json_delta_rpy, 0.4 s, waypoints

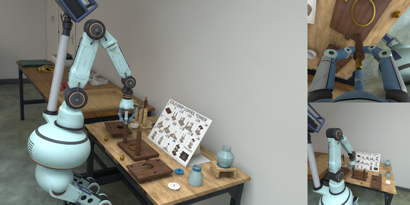R 261 -47 164, 1 0 -100, -100 0 -1, 20, tips 0 -17 145, 16 9 146, -16 9 146. Base. Camera -547 -1575 839, 52 80 -30, 85 -52 9

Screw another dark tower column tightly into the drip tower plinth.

{"arm": {"position": {"x": 0.1, "y": -0.1, "z": 1.2}, "rotation": {"roll": 0.0, "pitch": 0.1, "yaw": 1.1}, "grip": 0.07, "thumb": {"thumb_x": 0.0, "thumb_y": -1.1, "thumb_z": 0.0}, "index": {"index_x": 1.0, "index_y": 0.1, "index_z": 0.1}, "middle": {"middle_x": -1.1, "middle_y": 0.0, "middle_z": 0.1}}, "base": {"forward": -0.2, "left": -0.1, "turn_left": 0.0}}
